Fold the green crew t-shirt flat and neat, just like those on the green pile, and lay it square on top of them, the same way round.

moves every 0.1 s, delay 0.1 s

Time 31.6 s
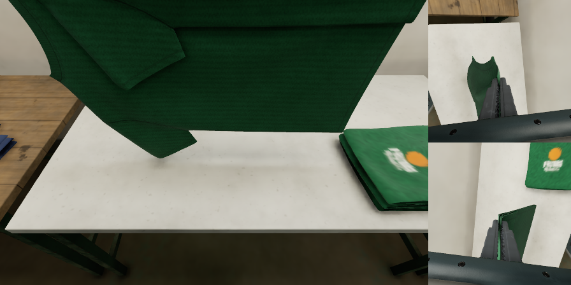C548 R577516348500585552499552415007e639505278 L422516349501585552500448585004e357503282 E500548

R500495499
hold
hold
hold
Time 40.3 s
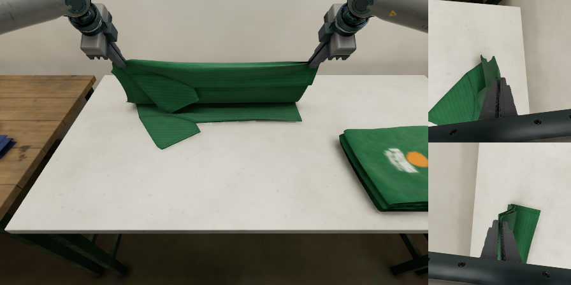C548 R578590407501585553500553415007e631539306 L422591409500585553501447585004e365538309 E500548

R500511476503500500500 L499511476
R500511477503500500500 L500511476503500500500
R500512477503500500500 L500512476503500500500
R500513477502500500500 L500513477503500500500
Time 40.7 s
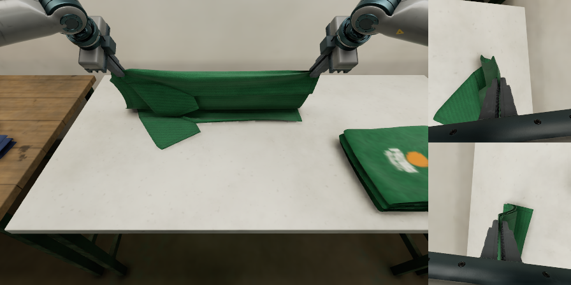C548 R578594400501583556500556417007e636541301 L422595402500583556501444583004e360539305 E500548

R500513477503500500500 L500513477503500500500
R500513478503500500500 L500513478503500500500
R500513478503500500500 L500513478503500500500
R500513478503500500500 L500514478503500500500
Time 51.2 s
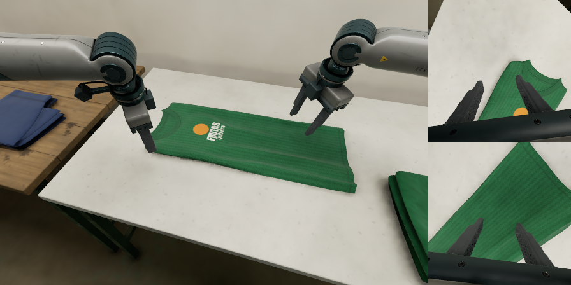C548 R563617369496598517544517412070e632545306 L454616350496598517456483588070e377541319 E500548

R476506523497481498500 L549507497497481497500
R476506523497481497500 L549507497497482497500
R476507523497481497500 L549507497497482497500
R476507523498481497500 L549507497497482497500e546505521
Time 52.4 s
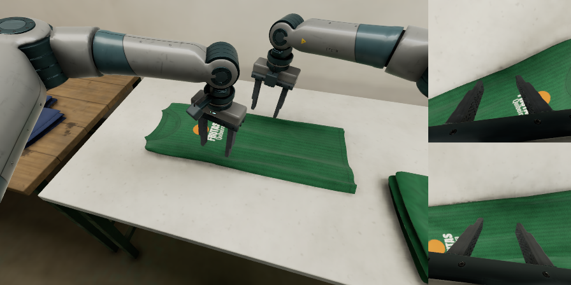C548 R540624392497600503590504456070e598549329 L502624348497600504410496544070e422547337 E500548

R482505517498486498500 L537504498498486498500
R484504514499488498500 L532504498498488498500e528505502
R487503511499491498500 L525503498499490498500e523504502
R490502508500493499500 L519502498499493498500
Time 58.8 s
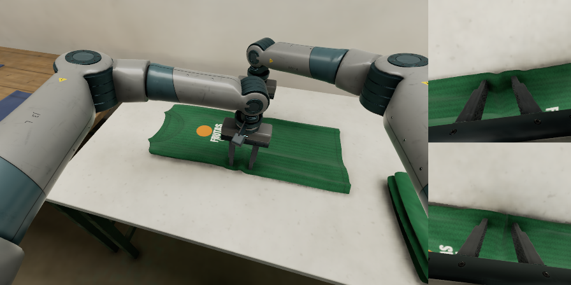C548 R532643400500600500597500475049e585560334 L519643347500600500403500525050e435561339 E500548

R500502499500500500490 L499502500500500500490
R500502499500500500490 L499502500500500500490
R500503499500500500490 L500502499499500500490
R499503499500500500490 L499503499499500500490
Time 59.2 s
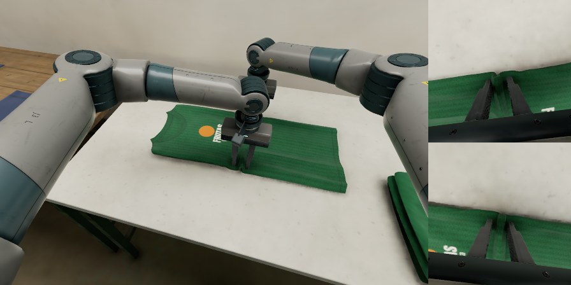C548 R532643400500600500597500475030e585560334 L519643347500600501403500525029e435561339 E500548

R499503499500500500490 L499502499500500500490
R499502499500500500490 L499502499500500500490
R500502499500500500490 L499502499500500500490
R500503499500500500493 L499503499500500500493
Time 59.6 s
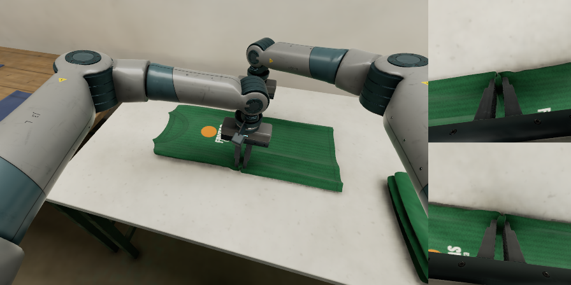C548 R532643400500600500597500475013e585560334 L519643347500600500403500525012e435561339 E500548

R500503499500500500494 L500503499500500500494
L499502499
R500502499
hold
R500503499 L499503499
hold
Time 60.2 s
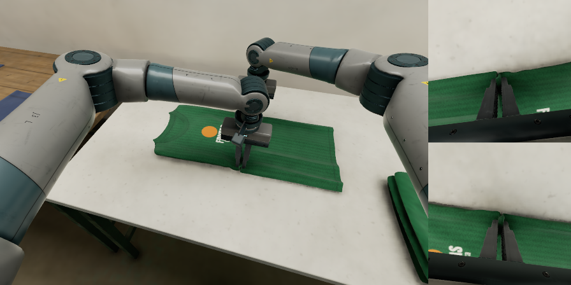C548 R532643400500600500597500475009e585560334 L519643347500600500403500525008e435561339 E500548

L499502499
R500502499
hold
L499503499
R500503499
L499502499
hold
hold
R500502499
L499503499
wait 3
L499502499
R500500499 L499500499
R500496499 L499496499
R500491499 L499491499
R500485499 L500485499
R500479499 L500479499
R500474499 L500475498
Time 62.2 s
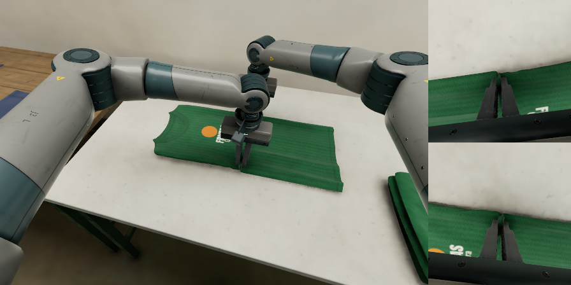C548 R532640400500600500597500475009e586558333 L519640346500600500403500525008e435559338 E500548

R500471499 L500472498
R499469499 L499470498499500500500
R499468499 L500468499
R500467499 L500468499
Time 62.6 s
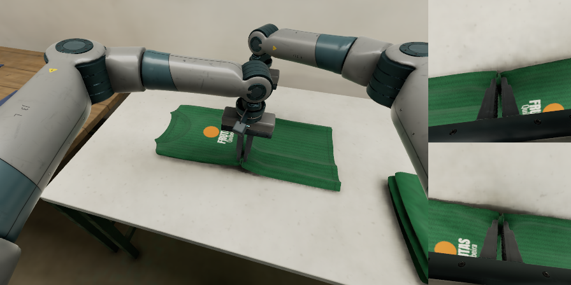C548 R532631400500600500597500475009e586553333 L519631346500600500403500525008e434554338 E500548

R500467499 L500467498
R500468498 L500468498
R500467498 L499468497
R500468497499500500500 L499468498
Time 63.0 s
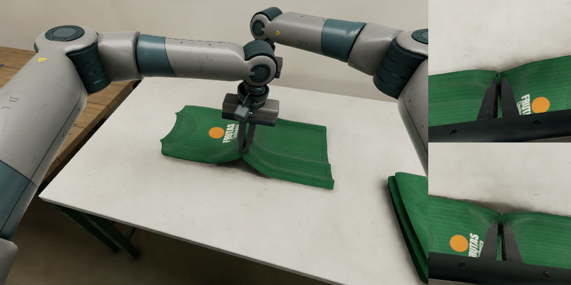C548 R533621400500600500597500475009e586548333 L519621346500600499403500525008e434548338 E500548

R500467497 L499468497e502481498
R500467497 L500467497e501478497
R499467496 L500468496e502480497
R499467496 L500467496
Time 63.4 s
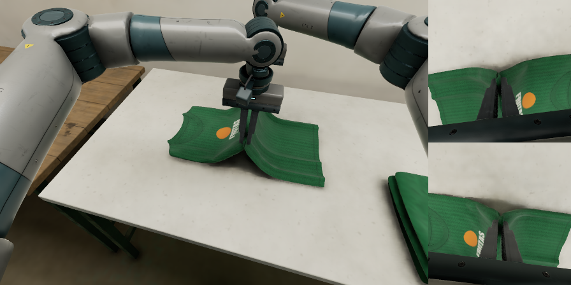C548 R533610399500600500597500475009e586542332 L519610346500600499403500525008e434540337 E500548

R500468496 L500468496
R500467496 L500468496
R500468496 L500468497
R500467496 L500467496
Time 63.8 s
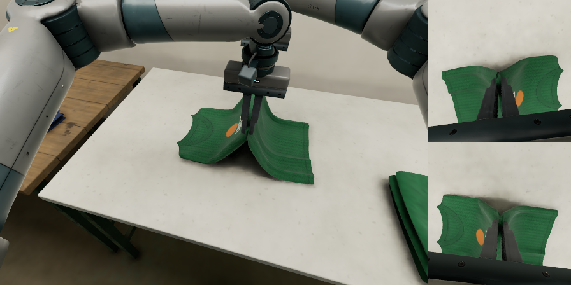C548 R533599398500600500597500475009e586537332 L519599345500600499403500525008e435534336 E500548

R500469495 L499469496
R499471495 L500471496
R499474495 L499474496
R499478496 L500478497
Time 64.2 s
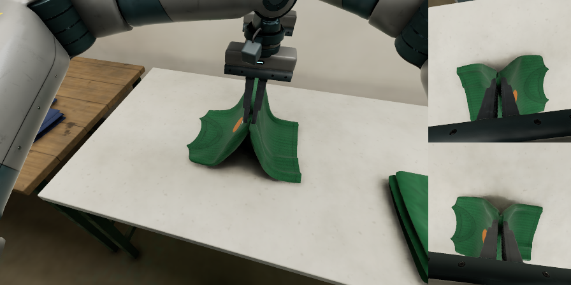C548 R533590397500600500597500475009e586532331 L519590344500600499403500525008e435529335 E500548

R499482496 L499482497
R499486497 L499487497
L499492498
hold
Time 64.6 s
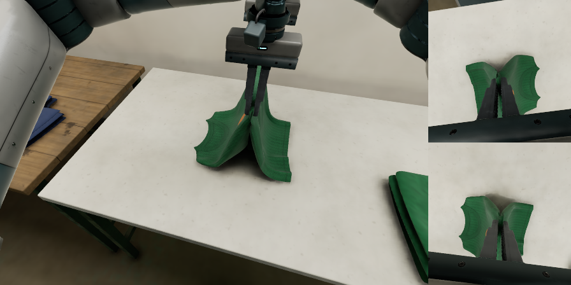C548 R533584396500600500597500475009e585529330 L519584343500600499403500525008e435526334 E500548

R500498499
hold
hold
hold
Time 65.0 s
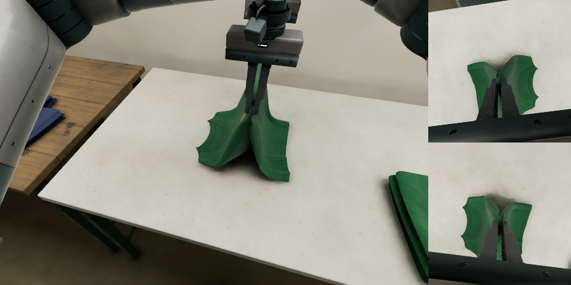C548 R533584396500600499597500475009e585529330 L519584343500600499403500525008e435526334 E500548

R499498498 L499498498
R499495498e497495501 L499495499e501495500
R499489498e497489501 L499489499e501489500
R499481499e497482501 L499482499e501482500
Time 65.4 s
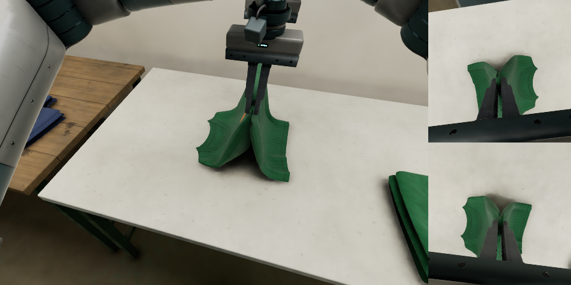C548 R533584396500600499597500475009e585528330 L519584343500600499403500525008e435525334 E500548

R499474498e496477501 L499475498e501477500
R499468499e495473501 L499468498e501474500
R499466499e495471501 L499466499e501472500
R499465499e495471501 L499466499e501471500
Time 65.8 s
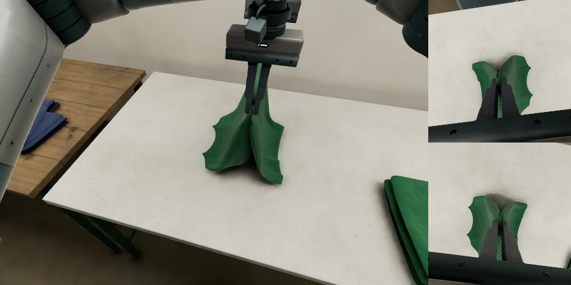C548 R533583396500600500597500475009e585527330 L519583343500600499403500525008e435524334 E500548

R499468498e496472501 L499469499e501472500
R499470498e496474501 L500470499e501473500
R499472498e496475502 L500472499e501475501
R499472498e496475502 L499472499e501475501
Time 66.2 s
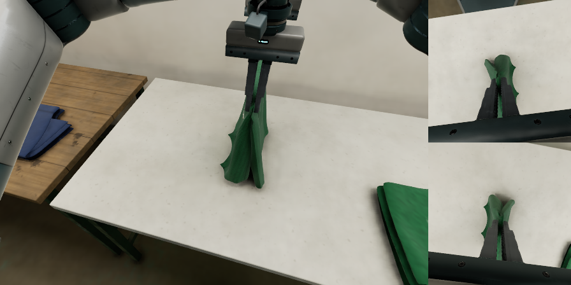C548 R533582396500600500597500475009e585526330 L519582343500600499403500525008e436523334 E500548

R499471498e496474502 L499472498e501475501
R499471499e496474502 L499471498e501474501
R499469499e496473502 L499469498e501473500
R499470499e496474502 L499470499e501473501
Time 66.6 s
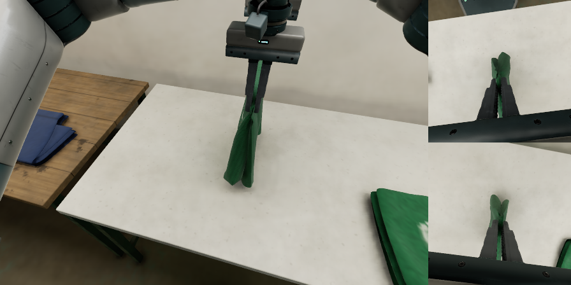C548 R533582396500600499597500475009e585526330 L519582343500600499403500525008e436523334 E500548

R499470498e496473501 L499470499e501473500
R499472498e496475501 L499472499e501475501
R500472498e496475501 L499472499e501475500
R500474498e496477502 L499474498e501477501
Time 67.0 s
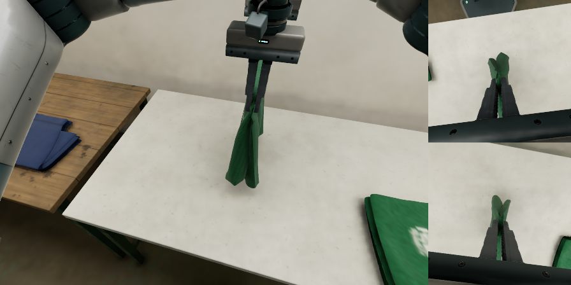C548 R533582396500600499597500475009e585526330 L519582343500600499403500525008e435523333 E500548

R500476498e497478502 L499476498e501478501
R499481499e498480502 L499481498e500481502
R499487499 L499487499
hold
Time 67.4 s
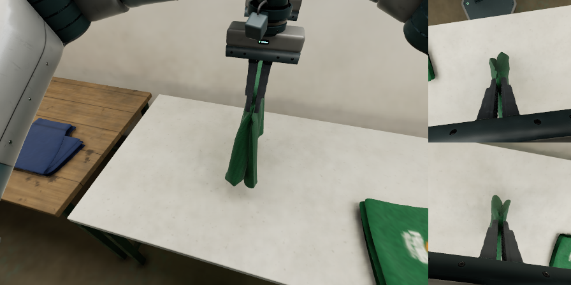C548 R533583396500600499597500475009e585527330 L519583343500600499403500525008e435525334 E500548

hold
hold
hold
hold
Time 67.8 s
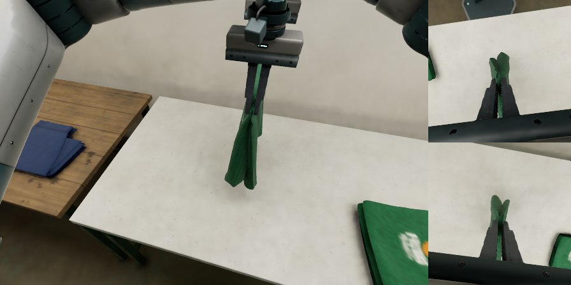C548 R533584396500600499597500475009e585528330 L519584343500600499403500525008e435525334 E500548

hold
R499498498
hold
hold
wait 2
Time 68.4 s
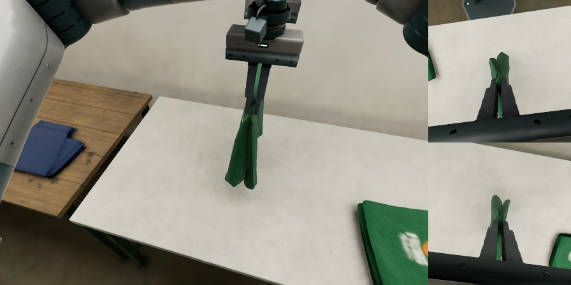C548 R533584396500600499597500475009e585528330 L519584343500600499403500525008e435525334 E500548

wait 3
R500498498501501500500 L498499499501502500500
R502498498501503500500 L497499499501503500500
R504498497501505500500 L496499499501505500500
R506498496501506500500 L495498499501506501500
R508498495500507500500 L494498500501508501500
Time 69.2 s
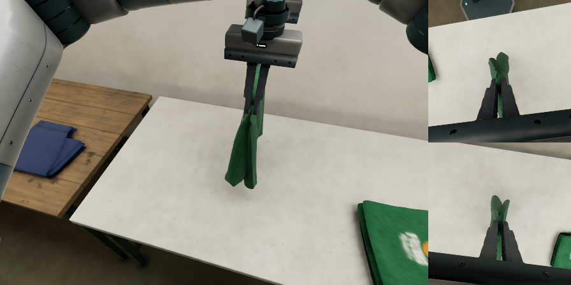C548 R534584396500600501596500471009e587528329 L518584343500600500404500529008e435526334 E500548

R510498495500509500500 L494498500501509501500
R512498494500510501500 L493498501500510501500
R513498493500512501500 L492498502500512501500
R514497492500513501500 L491498503500513501500
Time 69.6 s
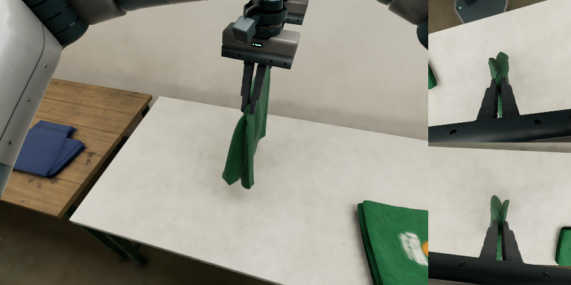C548 R538583395499600501592501461009e591528328 L517583344499600501408499539008e434526334 E500548

R516497491501515501500 L491497503501515501500
R517497489501516501500 L490497504501516501500
R518497488501517501500 L490497505501517501500
R517497487501517502500 L491498506501517501500
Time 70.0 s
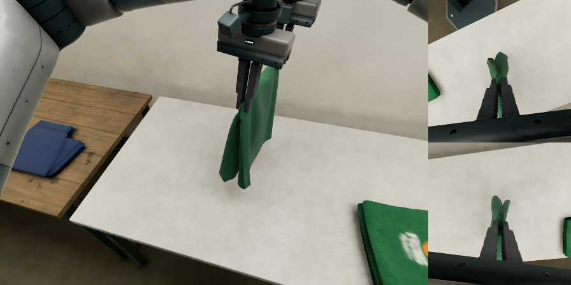C548 R544583392498600502584502445009e598528325 L514583346498600502416497555008e432527334 E500548

R517497487501517502500 L491498507501517502500
R517497487501517502500 L492498508501517502500
R517497486501517501500 L492497508502517502500
R516497485501517501500 L493497508502517501500
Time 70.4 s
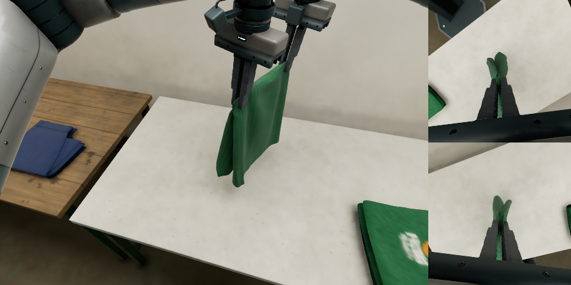C548 R550583388497600504572505431009e606527321 L511583349496600503428495570008e431528334 E500548

R516497484501517501500 L493497509502517501500
R515497484501517502500 L494498510502517501500e498500500
R515498484501517502500 L494498511502518501500
R514498483502517502500 L496498511502518501500
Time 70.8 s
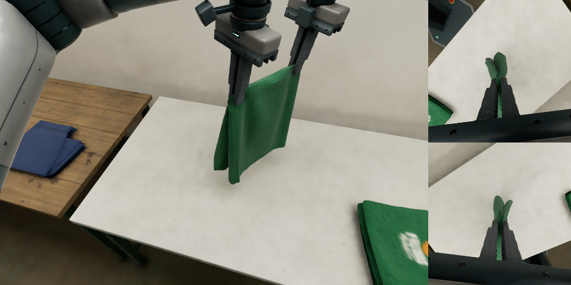C548 R555582383496600506557507418008e614527316 L510582352496600506443493582008e429528334 E500548

R513498482502518501500 L496498511502517501500
R513497482502518501500 L497497511502517501500
R512497482502518501500 L498497512503517501500
R511497482502517501500 L499497512503517501500
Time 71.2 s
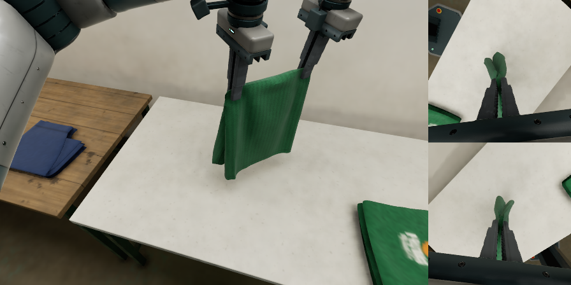C548 R560582378496600509540510409008e621527311 L509582356496600509460491591008e429528334 E500548

R511497481502517501500 L500498512503517501500
R510497481502517501500e514497487 L501498513503517501500
R510498481502517501500e513496487 L501498513503518501500
R509498480502517500500 L502498513503518501500
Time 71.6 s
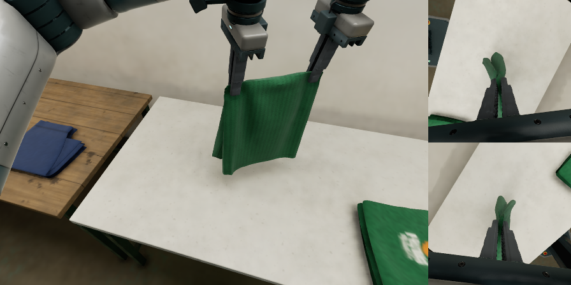C548 R563582373497599512521513403008e626526306 L510582361497599512479488597008e429529335 E500548

R508498480502517500500 L503498513503518500500
R507497480502517500500 L504498513503517500500
R506497480502517500500 L505498513503517500500
R506498480502518500500 L506498514503517500500
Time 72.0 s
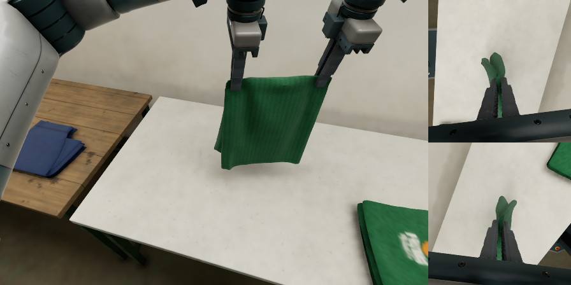C548 R566581367500599515502515401008e630525302 L511581366499599515498485599008e430530335 E500548

R506498481503518500500 L507498514503517500500
R505498481503517500500 L508498514503517499500
R504498481503517500500 L509498514504518499500
R503498481503517500500 L510498514504518499500
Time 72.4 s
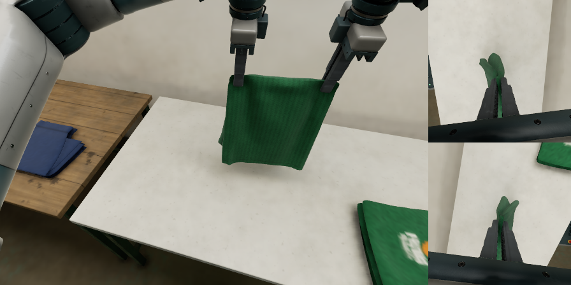C548 R568581361503598518483519403008e633525298 L514581371503598518517482597008e431531335 E500548

R503498482503517499500 L511498514504518499500
R502498483503517499500 L512498514504517499500
R502498483503517499500e501492495 L513498514504517499500
R501498483503518499500e499492497 L514498513504517498500
